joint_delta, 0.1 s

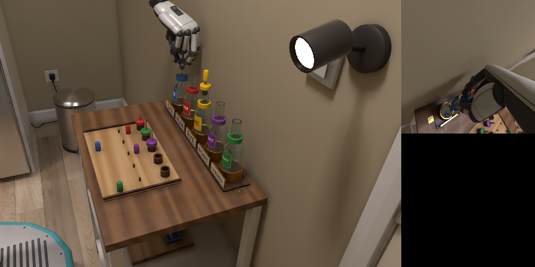R joints -19 42 62 -62 81 60, 793 126 212, -1 -2 -100, 61 -79 1, 18, tips 25 42 176, 33 87 179, 1 76 174, -15 62 79, -32 59 72. Torso joints 464. Base. Camera 364 -945 690, 36 75 -56, 91 -40 5

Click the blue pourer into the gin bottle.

R500501498501503496484t503554474i495466485m506483490r500500500l501499501 B500500500
